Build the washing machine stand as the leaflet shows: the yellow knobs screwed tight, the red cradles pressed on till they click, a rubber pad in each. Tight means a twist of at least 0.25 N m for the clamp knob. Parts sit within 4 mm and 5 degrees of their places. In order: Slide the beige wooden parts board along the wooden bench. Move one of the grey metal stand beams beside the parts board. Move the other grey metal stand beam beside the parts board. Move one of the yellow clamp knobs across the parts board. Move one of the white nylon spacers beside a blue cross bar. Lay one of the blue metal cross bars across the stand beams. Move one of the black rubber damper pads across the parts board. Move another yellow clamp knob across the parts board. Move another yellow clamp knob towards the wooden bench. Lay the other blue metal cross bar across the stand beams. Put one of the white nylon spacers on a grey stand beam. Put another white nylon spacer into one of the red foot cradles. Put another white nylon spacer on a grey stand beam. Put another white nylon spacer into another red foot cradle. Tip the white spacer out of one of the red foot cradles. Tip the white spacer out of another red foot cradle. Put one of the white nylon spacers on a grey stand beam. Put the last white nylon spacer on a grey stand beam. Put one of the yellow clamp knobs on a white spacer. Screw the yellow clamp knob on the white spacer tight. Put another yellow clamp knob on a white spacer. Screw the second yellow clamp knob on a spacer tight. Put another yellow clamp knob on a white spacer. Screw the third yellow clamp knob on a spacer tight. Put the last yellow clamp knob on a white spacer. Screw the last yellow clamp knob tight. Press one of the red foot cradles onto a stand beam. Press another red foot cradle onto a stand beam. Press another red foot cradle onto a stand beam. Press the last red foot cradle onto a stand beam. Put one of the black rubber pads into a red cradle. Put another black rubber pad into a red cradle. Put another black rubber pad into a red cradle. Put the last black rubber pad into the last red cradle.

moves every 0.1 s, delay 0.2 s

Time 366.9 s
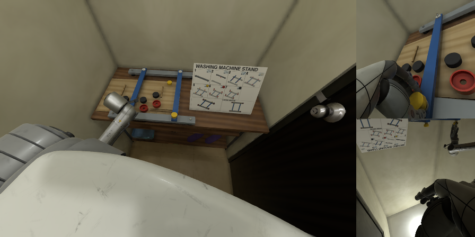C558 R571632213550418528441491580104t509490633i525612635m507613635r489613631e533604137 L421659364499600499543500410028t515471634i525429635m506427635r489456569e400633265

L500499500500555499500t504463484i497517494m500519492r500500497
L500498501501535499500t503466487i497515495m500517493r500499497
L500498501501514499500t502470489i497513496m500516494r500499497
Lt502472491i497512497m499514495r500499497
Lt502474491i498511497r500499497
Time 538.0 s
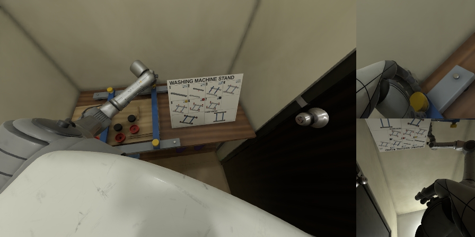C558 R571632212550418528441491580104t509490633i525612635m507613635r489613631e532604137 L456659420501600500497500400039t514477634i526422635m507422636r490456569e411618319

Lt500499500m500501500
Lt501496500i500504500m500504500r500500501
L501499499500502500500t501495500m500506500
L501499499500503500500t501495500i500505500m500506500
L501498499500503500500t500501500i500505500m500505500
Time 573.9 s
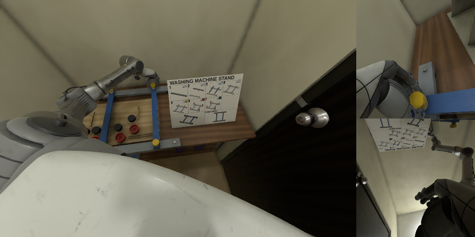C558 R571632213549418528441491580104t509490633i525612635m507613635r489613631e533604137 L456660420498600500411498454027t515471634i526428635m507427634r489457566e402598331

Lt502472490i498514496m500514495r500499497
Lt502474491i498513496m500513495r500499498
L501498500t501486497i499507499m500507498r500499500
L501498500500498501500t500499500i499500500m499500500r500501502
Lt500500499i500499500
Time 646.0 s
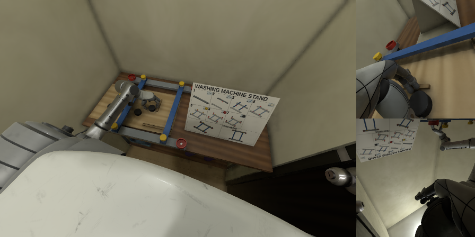C558 R571632213550418528441491580104t509490633i525612635m507613635r489613631e533604137 L457672380500600501406500465057t513486634i525413635m507413636r489457572e403628293

Lt502490500i500510500m500510500
Lt502490500i500512500m500505500
Lt500502500i500506500m500506500
Lt500501500i500501500m500502500
Lt501484497i499508498m500509497r500500498
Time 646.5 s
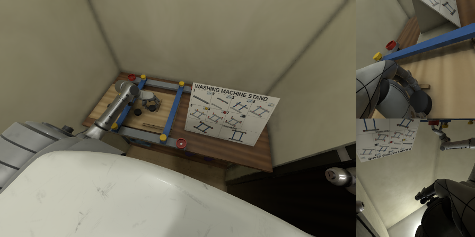C558 R571632213550418528441491580104t509490633i525612635m507613635r489613631e533604137 L457672380500600501406500465041t514478634i526421636m507421636r489457572e403628293

Lt503467491i498516496m499516494r500500497
Lt505458484i498522493m499521491r500500497
Lt504459485r500500497
L500496500t504459484i497523493m500522491r500500497
L500489500t504460485i497522494m499521492r500500497
L498478504500498500500t503463487i497520495m499520493r500500497
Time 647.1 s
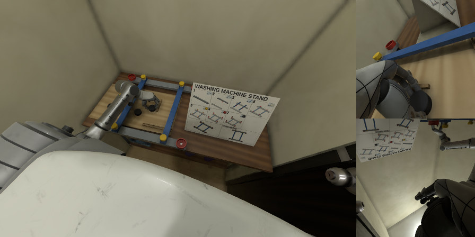C558 R571632213550418528441491580104t509490633i525612635m507613635r489613631e533604137 L457672380500600500406500465037t514476634i527423635m506423635r489457568e403628293

L493469510500495500500t503467489i497518495m499518494r500499497e497494508
L483470523500489500500t502471491i497516496m500516495r500499497e498493513
L471478538500481500500t502474493i498514497m500513496r500499497e501493517
L463486549500476500500t501476494i498513497e504492521
L460488552500475500500t501478494i499512497m500512496r500499498e506491524
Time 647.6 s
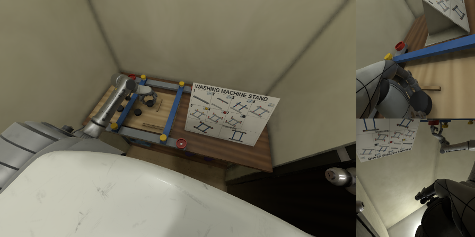C558 R571632213550418528441491580104t509490633i525612635m507613635r489613631e533604137 L453662385500600501409500458037t514477634i526423635m506423635r489456563e402626296

L460489552501474501500t501478494
L460488552501474501500t501477494r500498499
L461487552501474501500t502472493i498514497m499514496
L461487552501474501500t502469491i498516496m499516495
L461488552501474501500t502468491
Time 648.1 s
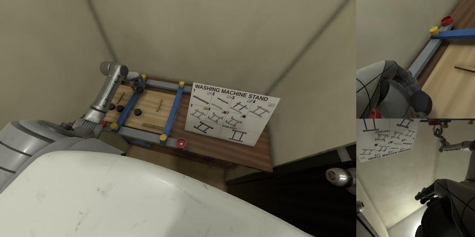C558 R571632212549418528441491580104t509490633i525612635m507613635r489613631e533604137 L433656411501600499436500423038t514477634i526423635m507423635r489454560e405621309

L460487551501474501500t502469491
L461488550502476502500t502470491i497515496m500515495
L464489547502478502500t502471491i497514496m500514495
L472494537502482502500t502471492
L482500523501487502500t502472492
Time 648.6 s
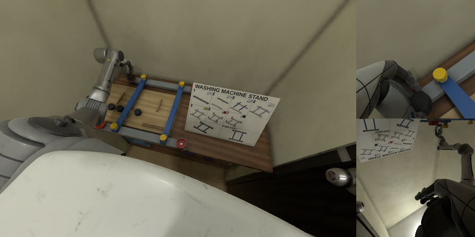C558 R571632212550418528441491580104t509490633i525612635m507613635r489613631e533604137 L413650438502600499476499403037t514477634i526424635m507424635r489453560e412608328

L491504511501492502500t502471492
L496502504t501471492
Lt501472492
Lt501472492m500513496
Lt501472492i499513497
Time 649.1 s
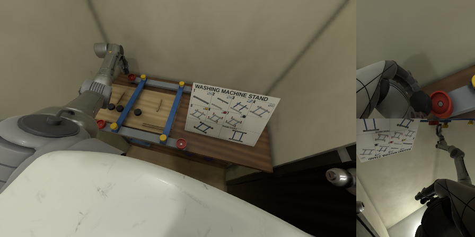C558 R571632212550418528441491580104t509490633i525612635m507613635r489613631e533604137 L404650450501600500496500400038t514477634i526424635m507423635r489453560e418598339

L506502498t501472492
L515507498501500501500t501472492
L519511498t501473493
L517511499t501473493
L512510499t501473493
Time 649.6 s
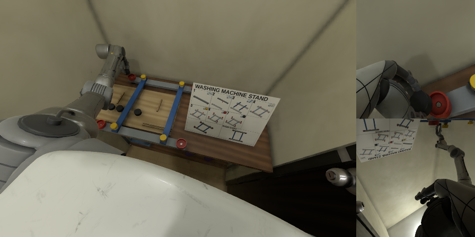C558 R571632212550418528441491580104t509490633i525612635m507613635r489613631e533604137 L406652450500600500496500400038t514477634i527424635m507423636r489453560e419600339

L506508498t501474493
L502507498t501474493i498512497
L500507499t501474493m499512496
L501507499t501473493m499513496
L501507499t501473493i498513497
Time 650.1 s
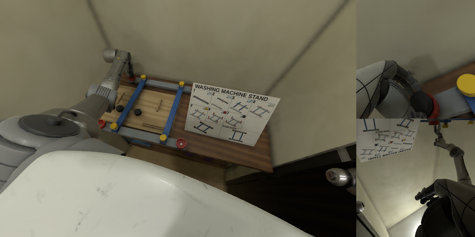C558 R571632212550418528441491580104t509490633i525612635m507613635r489613631e533604137 L411658449499600501496501400038t514477634i527424635m507423636r489453560e422602338

L501505498t501473493
Lt501473493
L500500498t501473493
Lt501473493
Lt501473493
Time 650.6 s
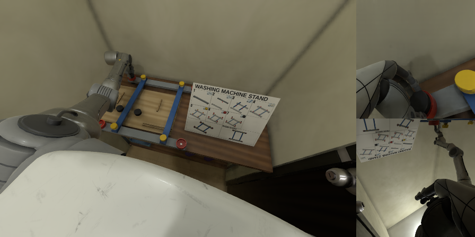C558 R571632212550418528441491580104t509490633i525612635m507613635r489613631e533604137 L411661450499600501496501400038t514477634i526424635m507423635r489453560e423602339

Lt500486497i499507499m500507498
L501501499t500499500i500500501m500500501
Lt500501500i500499500m500499500
L501499498
L500496499i500499499m500498500
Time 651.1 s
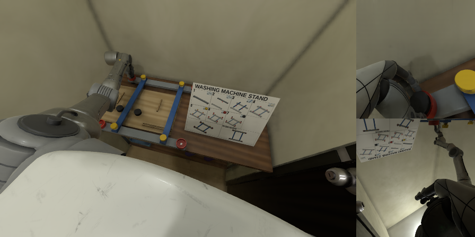C558 R571632213550418528441491580104t509490633i525612635m507613635r489613631e533604137 L411661450499600501496501400040t514480634i526423636m507424635r489453560e423602339

L500492499t500500499i500498500m500498501
L499486495500499500500t499504499i500495500m500494500
L497480488500497500500t499507500i500492500m500491500r500502505
L492484474500494500500i499492500
L485493459500491500500r500501506
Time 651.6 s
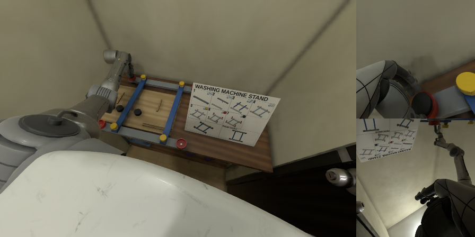C558 R571632212550418528441491580104t509490633i525612635m507613635r489613631e533604136 L411658448499600501497501400047t513482633i527419636m507418636r489453560e422603337

L480502446500488500500t500501500r500501506
L477505440500487499500r500501505
L477507438499487499500t500499500r500501504
L477507438499487500500
L477507439499486500500
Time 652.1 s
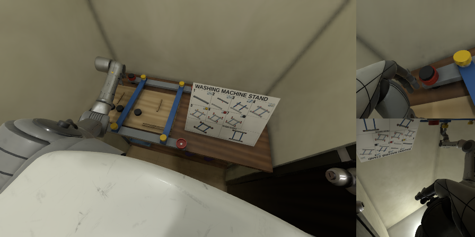C558 R571632212550418528441491580104t509490633i525612635m507613635r489613631e533604137 L402656425499600502516502401058t513486634i526412635m507412636r489456570e412619316

L477507439499486500500e497523449
L478506441499487500500
L480506445499488500500
L484505455499490500500
L488504467499492500500
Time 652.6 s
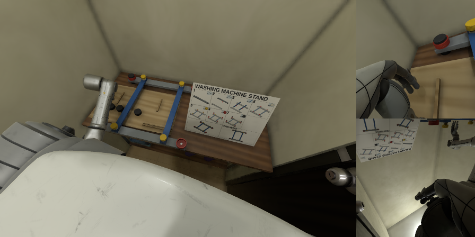C558 R571632213550418528441491580104t509490633i525612635m507613635r489613631e533604137 L390660395499600502538502408057t513486634i526412635m507412636r489456571e408632289

L493502480499495500500
L498501491
L500500498499500500500
hold
hold
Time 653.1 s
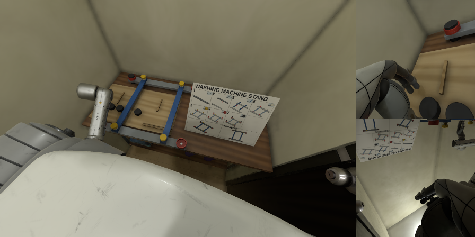C558 R571632213549418528441491580104t509490633i525612635m507613635r489613631e533604137 L385661383499600502547502412057t513486634i526412635m507412636r489456571e408636277

L502508501499500500500
L502518502
L502521502499500500500
L501519500
L501514499
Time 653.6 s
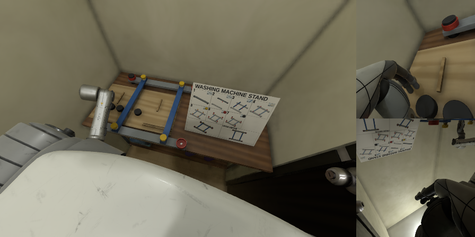C558 R571632213549418528441491580104t509490633i525612635m507613635r489613631e533604137 L385666384499600500547500412057t513486634i526412635m507412636r489456571e409636277

L501510499
L501505499
hold
hold
hold
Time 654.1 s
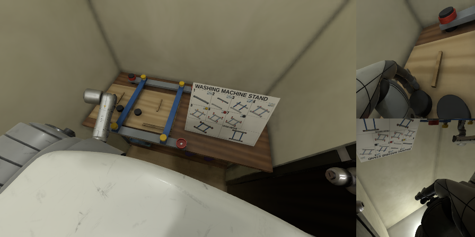C558 R571632213549418528441491580104t509490633i525612635m507613635r489613631e533604137 L385672384499600499547500412057t513486634i526412635m507412636r489456571e411637276

hold
hold
L501498501
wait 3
Lt501497500i500503500m500504500
Lt501493500i500507500m500507500
Lt502490500i500510500m500510500
Lt502489500i500511500
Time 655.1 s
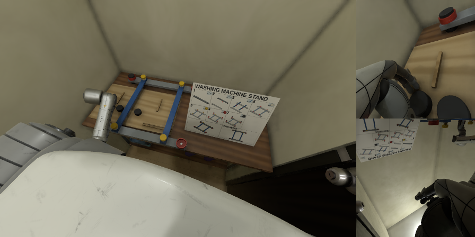C558 R571632213549418528441491580104t509490633i525612635m507613635r489613631e533604137 L385672384499600500547500412056t513485634i526413636m507413636r489456571e411637277

Lt500502500i500505500m500506500
Lt500495499i500504499m500504498
Lt502477494i499511497m500511496r500500497
Lt504459486i498517495m499516493
L501496499t505457484i497519495m499519493r500500497
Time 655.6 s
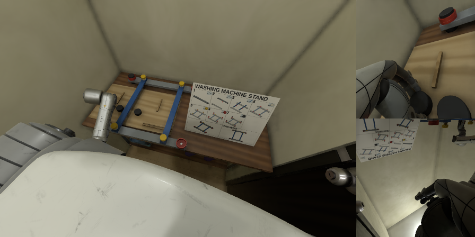C558 R571632213549418528441491580104t509490633i525612635m507613635r489613631e533604137 L385672384499600500547500412041t514480634i526423636m507423636r489456571e411637277

L501489499t505457484i497521494m499521492r500500497
L499481494t505458484i497522494r500500497
L498475484t504460485i498521494m500520493r500500497
L495474469t503464488i498519495m500518494r500499497
L492476454t503467490i498517496m500516495r500499497
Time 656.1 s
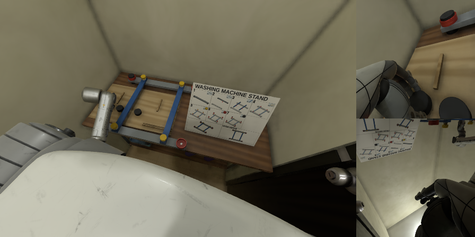C558 R571632213549418528441491580104t509490633i525612635m507613635r489613631e533604137 L385668383499600500547500412037t514476634i525423635m506423635r489456566e410636276

L490479444t502470491i498515496m500515495r500499497
L490480440t502473493i498514497m500514496r500499497
L490481443t502475493i498513497m500513496
L491483448t502476494m500512496r500499499
L493486457t501476494i498512497
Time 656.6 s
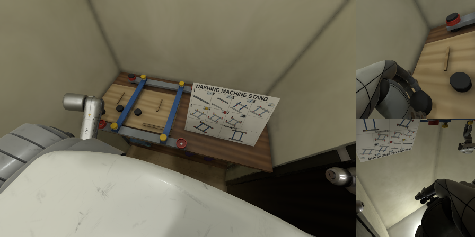C558 R571632213549418528441491580104t509490633i525612635m507613635r489613631e533604137 L381657360499600501547501412038t514477634i526423635m507423635r489455561e406636257

L495490468t502474493i498513497m500513496
L497493481t502472492i498514496
Lt502470491i498515496m499514495
Lt502469491m499515495
Lt503468490i498516496
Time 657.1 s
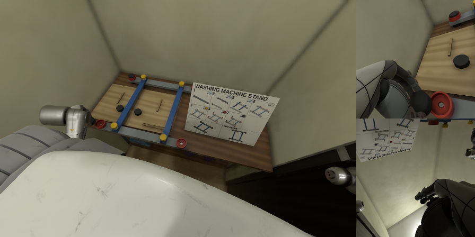C558 R571632213549418527441491580104t509490633i525612635m507613635r489613631e533604138 L377650341499600500547501412038t514477634i526423635m507423635r489454560e404633239

Lt502468490
Lt502468490
Lt502469491
L501500500t502469491i498515496
Lt502470491m500514495
Lt502470491
Lt502471491
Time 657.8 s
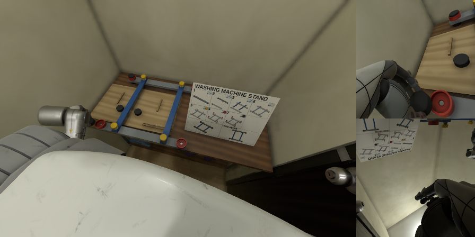C558 R571632213549418528441491580104t509490633i525612635m507613635r489613631e533604137 L377650341499600500547500412038t514477634i526423635m506423635r489454560e404632239

Lt502471492i498514497
L503500501t502471492
L510505505t502471492
L517510510t502471492
L518512510t501472492m500513495
L514511508t501472492
L509510505501501499500t501472493m500513496
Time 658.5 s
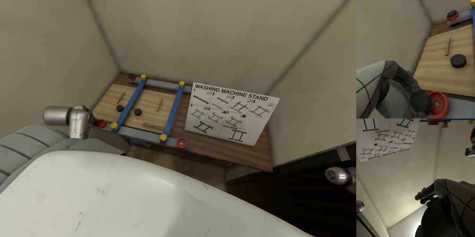C558 R571632213549418528441491580104t509490633i525612635m507613635r489613631e533604138 L380653342500600500547500412038t514477634i525423636m506423635r489454560e407634240

L504509502t501472492
L502508500500500500500t501472492
L501508500t501472492
L501508501t501472492
L501508500t501472492
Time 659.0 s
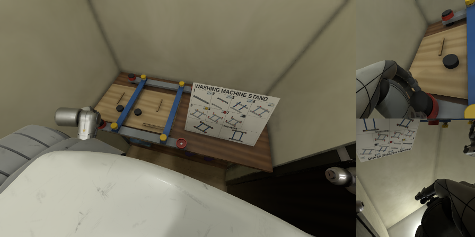C558 R571632213549418528441491580104t509490633i525612635m507613635r489613631e533604137 L384658344500600500547500412038t514477634i526423636m506423635r489454560e410636241

L502507500t501472492m500514495
Lt501472492
Lt501472492i498516496m500515494
Lt501471491m500516494
Lt501470491
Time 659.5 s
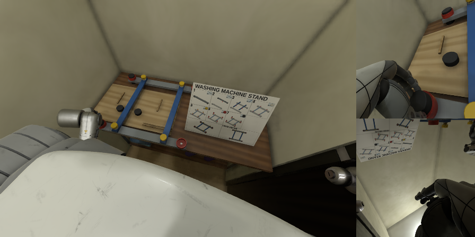C558 R571632213549418527441491580104t509490633i525612635m507613635r489613631e533604138 L384660345500600500547500412038t514476634i525422636m507422636r489454560e411636241

L502503501t501470491i498517496
L501502500t501470491
L501503500t501470491
L502505500t501470491
Lt501470491
Lt501470491i498516496
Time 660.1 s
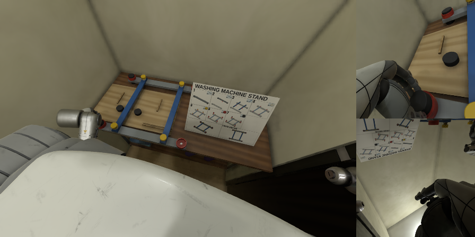C558 R571632213550418528441491580104t509490633i525612635m507613635r489613631e533604138 L384661344500600500547500412038t514476634i526423635m507423636r489454560e411636240

Lt501471491i498515496m500515495
Lt501471492
Lt500478495i499511498m500511497
L501502500t500492499i500504499m500504499
Lt500500499i500499500m500499500
Lt500500499
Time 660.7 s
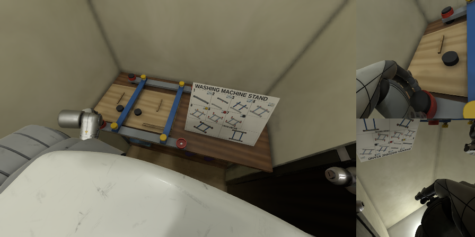C558 R571632213549418528441491580104t509490633i525612635m507613635r489613631e533604138 L384661344500600501547501412038t514477634i526423635m507423635r489454560e411636240

L501500500i499499500m500499500
L500496500t500500501i500499500m500499500
L501491501t500502500i500497500m500496500
L506484505500502500500t499506500i500493500m500493500r500501503
L514481511500506500500t499507500i500492500m500491500r500501506
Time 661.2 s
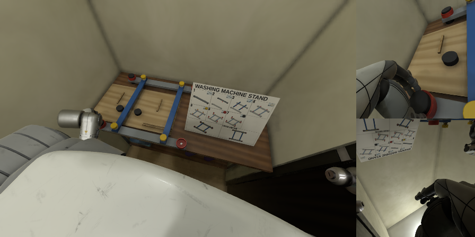C558 R571632213549418528441491580104t509490633i525612635m507613635r489613631e533604137 L384660344500600500547500412043t514480634i526421635m507421635r489454560e411636240

L527489523500512500500m500494500r500501506e489498518
L539499533500517500500r500501506e491500525
L548506537500521500500r500501505e494501528
L553507536500523500500r500501504
L556507532500522500500t500499500
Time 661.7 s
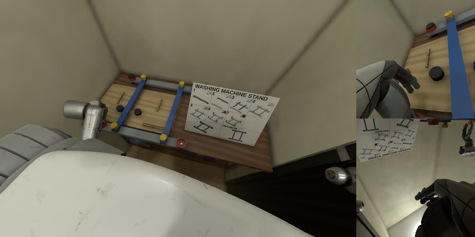C558 R571632213549418528441491580104t509490633i525612635m507613635r489613631e533604138 L396656355499600500529500404058t513486634i526412635m507412635r489456568e407636247

L558507527500521499500
L556506522500518499500
L552506518500516499500
L540504513501512499500
L527502508501508499500
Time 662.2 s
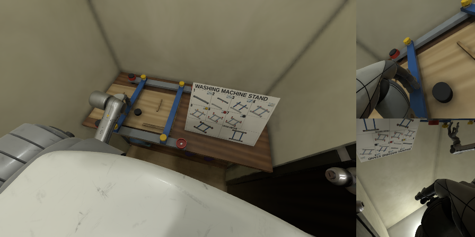C558 R571632213550418528441491580104t509490633i525612635m507613635r489613631e533604137 L424660369499600499494499400058t513486634i526412635m507412635r489456571e408637262

L514501503
hold
L501499500500501500500
hold
L500500500500500500500
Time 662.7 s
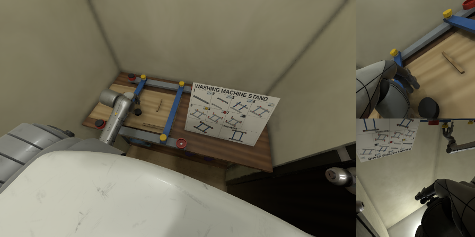C558 R571632213550418528441491580104t509490633i525612635m507613635r489613631e533604137 L434661372500600500484500401058t513486634i526412635m507412635r489456571e410638267

L500502500
L500509501
L500518501
L500522501
L501521500
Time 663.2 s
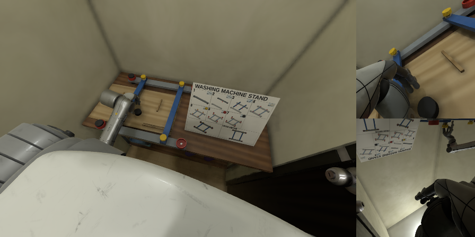C558 R571632213550418528441491580104t509490633i525612635m507613635r489613631e533604137 L433663372500600500483500401058t513486634i526412635m507412635r489456571e410638267

L501516500501499500500
L501511499
hold
hold
L500500500
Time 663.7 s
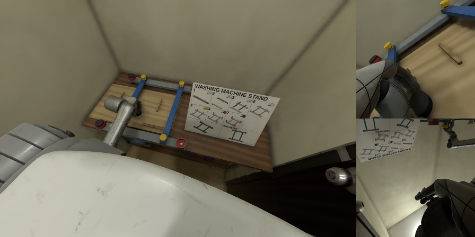C558 R571632213550418528441491580104t509490633i525612635m507613635r489613631e533604137 L433672372500600501484501401058t513486634i526412635m507412635r489456571e413639264

hold
Lt500498500i500502500m500502500
Lt501495500i500505500m500505500
Lt501492500i500509500m500508500
Lt502490500i500510500m500510500
Lt501491500i500505500m500506500
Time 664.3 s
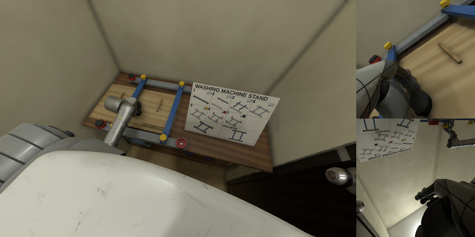C558 R571632213550418528441491580104t509490633i525612635m507613635r489613631e533604137 L433672372500600501484501401051t513483634i526416635m507415635r489456571e413639264

Lt500502500i500501500m500505500
Lt500493499i499505499m500503499
Lt502476494i498514497m499511496r500500497
Lt504460486i498520494m499517493
Lt505458484i497522494m499519493r500500497
L501498500t505458483i497524493m500520492r500500497
L501492500t504459484m500520493r500500497
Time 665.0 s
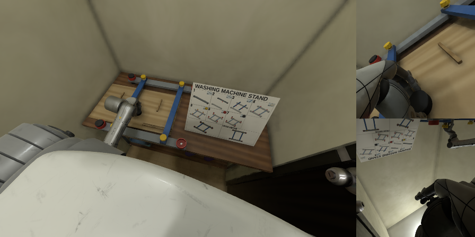C558 R571632213550418528441491580104t509490633i525612635m507613635r489613631e533604137 L433672372500600501484501401038t514477634i526423635m506423635r489456569e413639264

L502484501500501500500t504461485i497523493m500519493r500500497
L508475504500503500500t503465488i497521494m499517494r500499497
L517469509500506500500t502469490i498518495m499515495r500499497
L535474519500512500500t502472492i498516496m499514496r500499497
L549483528499517500500t502474492m500512496
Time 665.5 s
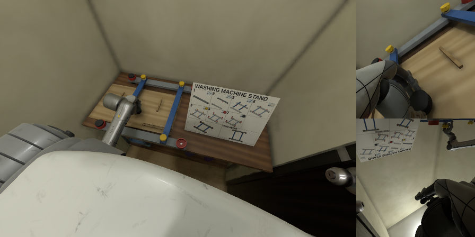C558 R571632213549418528441491580104t509490633i525612635m507613635r489613631e533604137 L434667373500600501483501402037t514476634i526422635m507423635r489456564e412638266

L557488532499519500500t501476494i498515497r500499498
L558489532500520500500t501477494i498514497m500511497
L558489532500520500500t501475494r500498499e520491550
L558489532500520499500t501474493i498514497
L558488531501520499500t502472492i498515496m500512496
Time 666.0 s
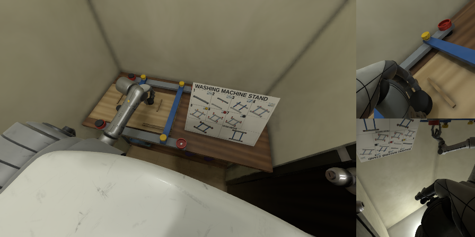C558 R571632213550418528441491580104t509490633i525612635m507613635r489613631e533604137 L458658385499600500456500410038t514477634i526423636m507423635r489454561e415635288

L557488531501520499500t502472492i498516496
L558488531501519499500t502471492m500513496
L558488532500519499500t502470491
L558488532500520499500t502470491
L557488531501520499500t502471491
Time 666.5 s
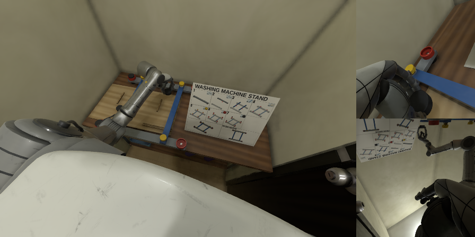C558 R571632213550418528441491580104t509490633i525612635m507613635r489613631e533604137 L487653402499600500427500431038t514477634i526423636m507423635r489453560e428627314

L557488531501520499500t502471491
L557489530501519499500t501471491
L555491529501518499500t501471492
L548497525501517499500t501471492m500513495
L532505516501511499500t501471492
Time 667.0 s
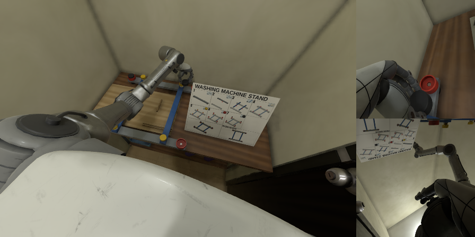C558 R571632212550418528441491580104t509490633i525612635m507613635r489613631e533604137 L517648418499600499408499461038t514477634i526423636m507423635r489453560e449609337

L516512507502505499500t501472492
L504510502t501473492i498515496m499512496
L501503500501500500500t501473492
Lt501473492
Lt501472492
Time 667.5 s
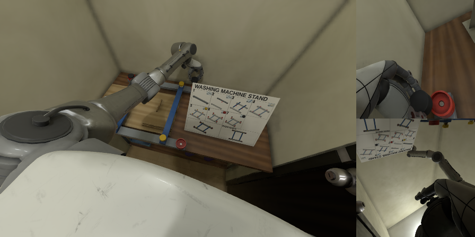C558 R571632212550418528441491580104t509490633i525612635m507613635r489613631e532604137 L531650426500600500403500477038t514477634i526423635m507423635r489453560e466595346

Lt501471492i498516496
Lt501471492
L498499498t501472492
Lt501472492
Lt501472492m500512496
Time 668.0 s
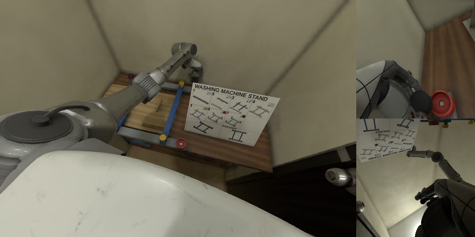C558 R571632212550418528441491580104t509490633i525612635m507613635r489613631e532604137 L531651426500600500403500477038t514477634i526423635m506424635r489453560e467595346

Lt501472492
Lt501472492
Lt501472492
L501501494500500499500t501472492i497515496
L503507485500500498500t501472492
L503511481500501498500t501472492
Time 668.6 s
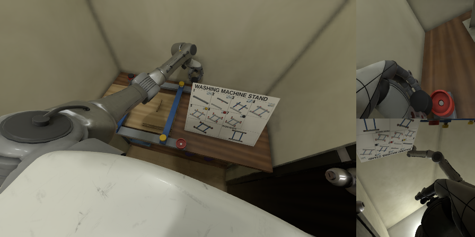C558 R571632212550418528441491580104t509490633i525612635m507613635r489613631e532604137 L531651426500600500403500477038t514477634i526423635m507424635r489453560e466595346

L503512483t501472492i498516496
L502510489500500499500t501471492
L502509493t501471492
L501508497t501471492
L500508499t500471492
